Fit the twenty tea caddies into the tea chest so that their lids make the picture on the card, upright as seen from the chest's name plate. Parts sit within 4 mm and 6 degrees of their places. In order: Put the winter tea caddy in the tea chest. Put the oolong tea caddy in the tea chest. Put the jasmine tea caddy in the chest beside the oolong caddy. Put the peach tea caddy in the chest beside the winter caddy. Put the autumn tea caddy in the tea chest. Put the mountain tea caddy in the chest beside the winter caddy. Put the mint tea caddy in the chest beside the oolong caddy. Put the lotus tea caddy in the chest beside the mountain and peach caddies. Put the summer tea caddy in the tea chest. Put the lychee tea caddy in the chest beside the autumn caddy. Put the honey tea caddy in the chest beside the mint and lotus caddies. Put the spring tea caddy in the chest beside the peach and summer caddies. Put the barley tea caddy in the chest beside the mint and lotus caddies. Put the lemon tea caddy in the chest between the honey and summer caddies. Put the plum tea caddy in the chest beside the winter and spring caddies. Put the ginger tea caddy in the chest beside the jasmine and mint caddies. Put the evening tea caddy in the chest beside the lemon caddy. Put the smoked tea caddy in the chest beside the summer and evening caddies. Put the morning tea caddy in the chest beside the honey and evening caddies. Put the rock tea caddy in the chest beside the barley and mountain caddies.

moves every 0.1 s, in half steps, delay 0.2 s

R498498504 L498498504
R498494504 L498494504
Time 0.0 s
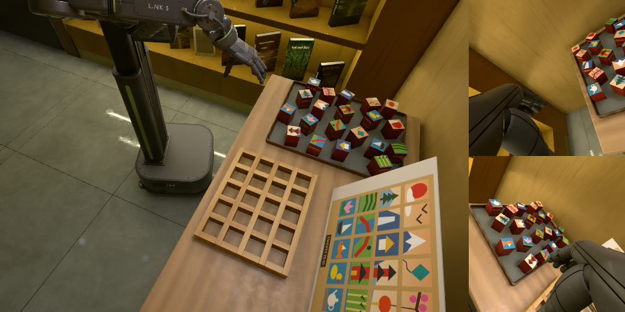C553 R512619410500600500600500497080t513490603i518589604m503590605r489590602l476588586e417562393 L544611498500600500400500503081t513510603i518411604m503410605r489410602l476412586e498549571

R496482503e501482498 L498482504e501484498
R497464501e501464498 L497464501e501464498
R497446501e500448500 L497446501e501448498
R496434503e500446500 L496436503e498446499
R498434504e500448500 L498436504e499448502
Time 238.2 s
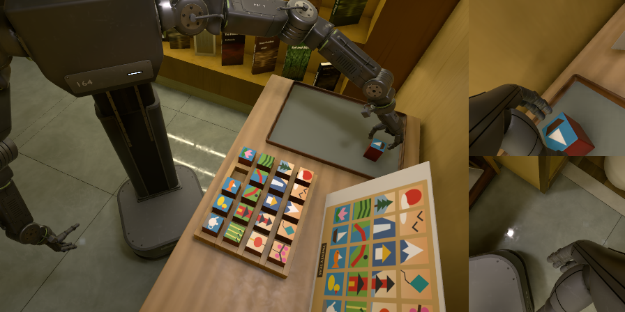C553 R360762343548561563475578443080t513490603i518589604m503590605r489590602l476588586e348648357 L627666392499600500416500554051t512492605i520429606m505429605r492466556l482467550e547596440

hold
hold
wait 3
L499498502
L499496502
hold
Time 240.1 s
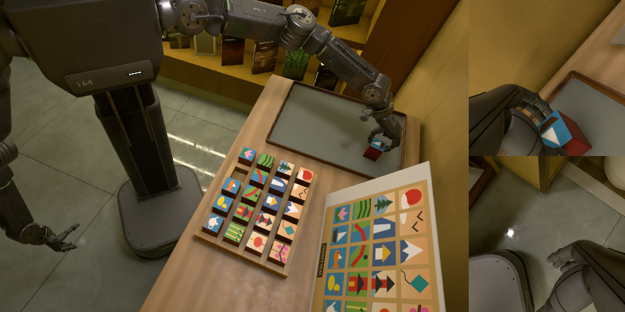C553 R360762343548561563475578443080t513490603i518589604m503590605r489590602l476588586e348648357 L627669392500600500416500554041t512488605i520435606m505435606r492466555l482467550e547600439

L444408486500538500500r500500498l500500498e501364519
L420432480499556502500r500500498l500500498
L396462478501572503500r500500498l500500498
L381482477499586502500
L370494475499594502500r500500498l500499498
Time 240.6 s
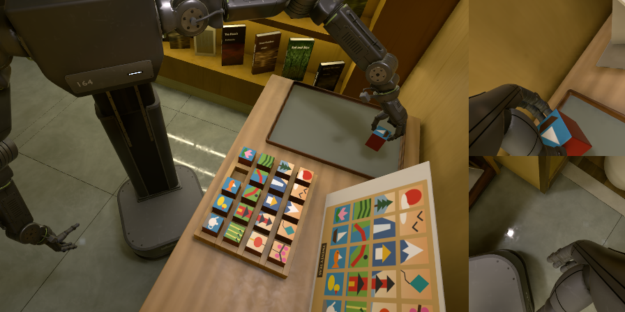C553 R360762343548561563475578443080t513490603i518589604m503590605r489590602l476588586e347648357 L620652390501600500427500569039t512487604i520435605m506435605r492466552l482467546e548576444

L366498471499598502500
L364498470499600502500
L365496468499600502500r500499498l500499499
L365496468499600502500
L365496468499600502500
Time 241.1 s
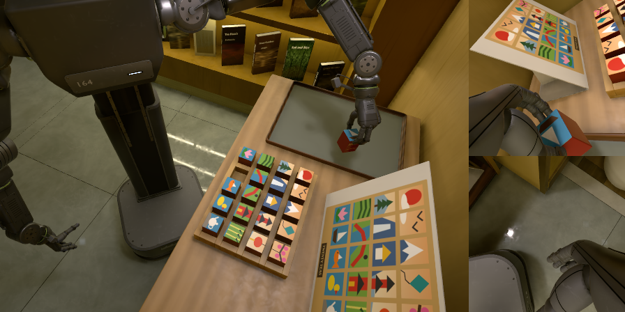C553 R360762343548561563475578443080t513490603i518589604m503590605r489590602l476588586e347648357 L593650384501600501486499599039t512487604i520436605m506436605r492466549l482466544e544569450

L364498470499600502500
L364498470501600503500
L365498468501600503500r500499499
L365498468501600503500
L367498469499600502500
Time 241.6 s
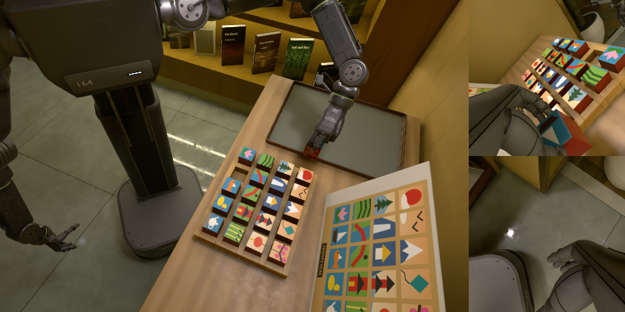C553 R360762343548561563475578443080t513490603i518589604m503590605r489590602l476588586e347648357 L564650377501600500557499582039t512487604i520436605m506436605r492466548l482465543e545572450

L369498470499598502500
L381498472499588502500
L395498475499578502500
L407498479499568502500e509558441
L416498482499562502500e511530433
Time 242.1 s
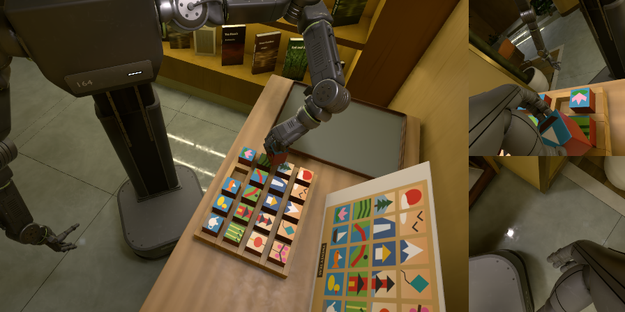C553 R360762343548561563475578443080t513490603i518589604m503590605r489590602l476588586e347648357 L536650370500600500597500523039t512487604i520436605m506436605r492465547l482465543e548584442

L423498483500556500500e513500430
L432498484500550500500e512484427
L443498487500542500500e508482434
L455504491500534500500e505484444
L470524497500522500500
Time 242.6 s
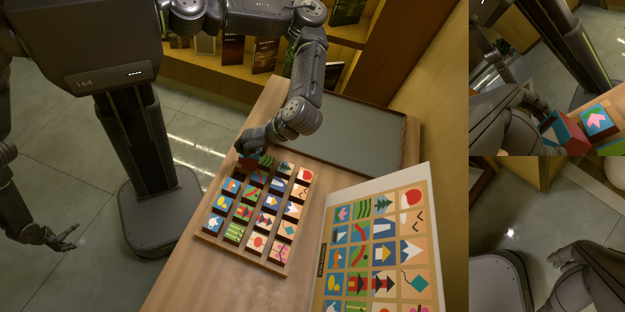C553 R360762343548561563475578443080t513490603i518589604m503590605r489590602l476588586e347648357 L517650365500600500596500473039t512487604i520436605m506436605r492465547l482465543e551589425

L484544500
L495556502
L499554502
L499536502
hold
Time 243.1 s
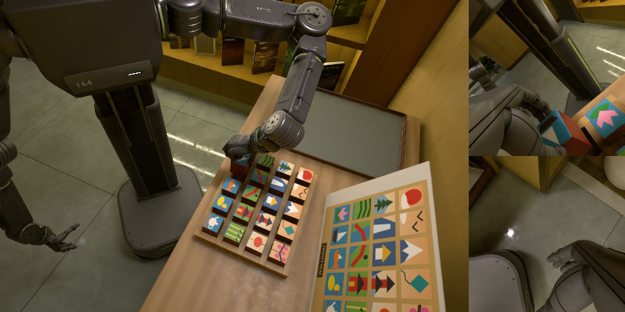C553 R360762343548561563475578443080t513490603i518589604m503590605r489590602l476588586e347648357 L512656364500600500592500461039t512487604i520436605m506436605r492465547l482465543e551590420

hold
hold
hold
L501500503500502500500
L501502503
L501504503
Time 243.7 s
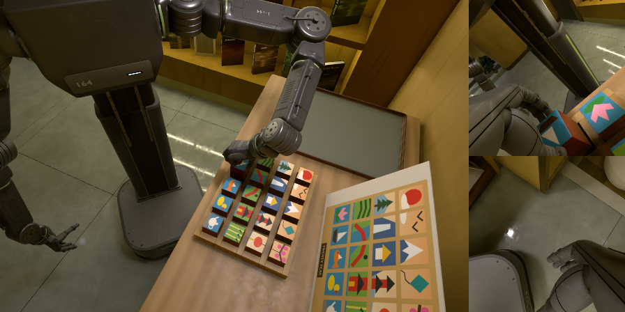C553 R360762343548561563475578443080t513490603i518589604m503590605r489590602l476588586e347648357 L512661364500600500592500461039t512487604i520436605m506436605r492465547l482465543e551592419

L501506503
L499508502
L499512502
L499512502
L499512502
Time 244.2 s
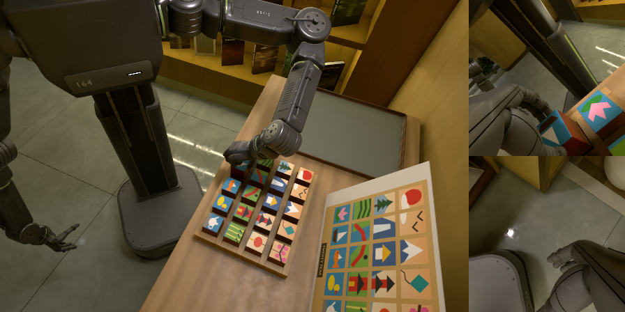C553 R360762343548561563475578443080t513490603i518589604m503590605r489590602l476588586e347648357 L512662365500600500592500461039t512487604i520436605m506436605r492465547l482465543e551592418

L499512502
L499512502
L499512502
L499512502
L499514502
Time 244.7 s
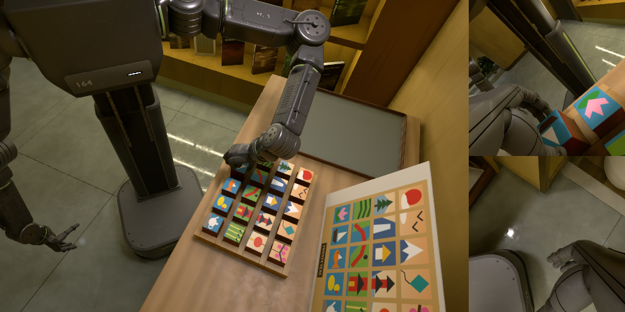C553 R360762343548561563475578443080t513490603i518589604m503590605r489590602l476588586e347648357 L512665365500600500592500461039t512487604i520436605m506436605r492465547l482465543e551593418

L499514502
L499512502
L499512502
L499510502i500509499m499510497r499499500
hold
